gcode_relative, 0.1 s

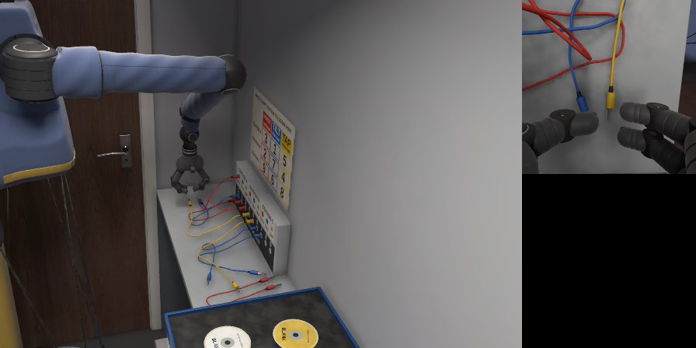R 657 154 70, 3 5 -100, -96 28 -1, 20, tips 0 -22 159, 15 21 160, -15 21 160. Base. Camera -65 -1661 1144, 45 77 -45, 88 -48 6

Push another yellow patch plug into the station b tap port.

G91 G1 X-2.4 Y0.0 Z-12.0 A0.5 B0.3 C0.6 S20.7
